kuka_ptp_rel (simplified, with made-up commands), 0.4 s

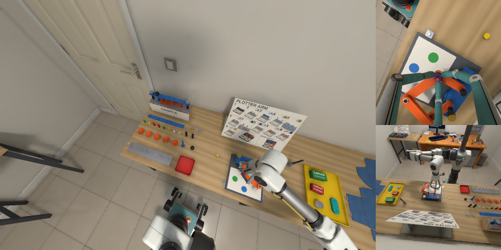R joints 115 59 -82 132 106 -99 67, 501 -213 886, 0 0 -100, 99 12 0, 17, tips 0 -16 199, 13 7 199, -13 7 199. Torso joints 180. Base. Camera 240 23 1679, 44 24 -87, 47 -88 -1

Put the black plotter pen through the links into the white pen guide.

PTP_REL {A1 0.05, A2 0.11, A3 0.06, A4 0.05, A5 0.09, A6 -0.06, A7 -0.04}
GRIP(29.1)
SET_thumb({thumb_x 0.0, thumb_y -3.1, thumb_z 0.0})
SET_index({index_x 4.0, index_y 2.6, index_z 0.0})
SET_middle({middle_x -5.1, middle_y 3.2, middle_z 0.0})
